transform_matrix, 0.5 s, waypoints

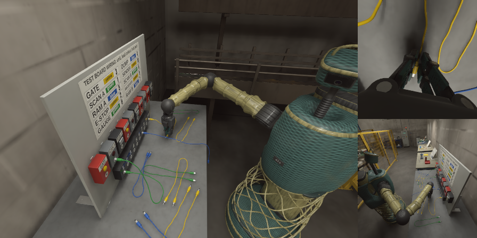R 602 -551 32, -3 -3 -100, -60 80 0, 12. Base. Camera 969 321 831, -37 -72 -58, -90 44 2
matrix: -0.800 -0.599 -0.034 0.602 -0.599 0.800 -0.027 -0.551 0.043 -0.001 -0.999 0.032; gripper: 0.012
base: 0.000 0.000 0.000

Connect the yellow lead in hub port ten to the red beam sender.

matrix: -0.985 -0.165 -0.052 0.626 -0.165 0.986 -0.007 -0.546 0.053 0.002 -0.999 0.126; gripper: 0.000
